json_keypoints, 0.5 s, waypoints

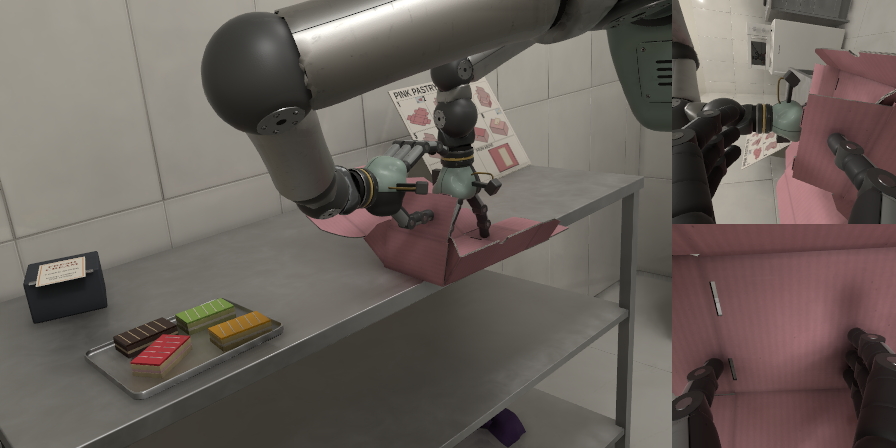R 496 -39 818, 1 0 -100, 3 100 0, 124, tips 0 -72 145, 23 70 146, 0 70 146, -23 70 147. L 454 91 965, 3 -98 -18, -1 18 -98, 89, tips 0 54 145, 23 -53 147, 0 -53 147, -23 -53 147. Base. Camera -222 851 1214, 74 -61 -29, -66 -75 -10
{"right": {"points": [495.3, -39.7, 938.0, 493.9, -111.2, 817.7, 498.0, 33.0, 818.3], "thumb": [0.0, -71.9, 144.5], "index": [23.0, 70.1, 146.5], "middle": [0.0, 70.1, 146.5], "ring": [-23.0, 70.1, 146.8]}, "left": {"points": [449.5, 209.1, 985.9, 452.9, 100.8, 910.8, 454.2, 81.4, 1018.2], "thumb": [0.0, 54.2, 144.9], "index": [23.0, -52.6, 146.8], "middle": [0.0, -52.6, 146.8], "ring": [-23.0, -52.6, 146.8]}, "base": [0.0, 0.0, 0.000]}

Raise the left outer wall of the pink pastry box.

{"right": {"points": [494.0, -38.5, 931.8, 492.3, -111.0, 812.6, 495.6, 31.1, 810.9], "thumb": [0.0, -70.6, 145.1], "index": [23.0, 68.2, 147.7], "middle": [0.0, 69.3, 146.8], "ring": [-23.0, 69.7, 147.5]}, "left": {"points": [462.5, 301.0, 993.5, 466.2, 199.9, 909.2, 467.8, 170.9, 1013.7], "thumb": [0.0, 54.0, 145.1], "index": [23.0, -52.9, 146.8], "middle": [0.0, -52.9, 146.8]}, "base": [-0.1, 0.0, 0.000]}
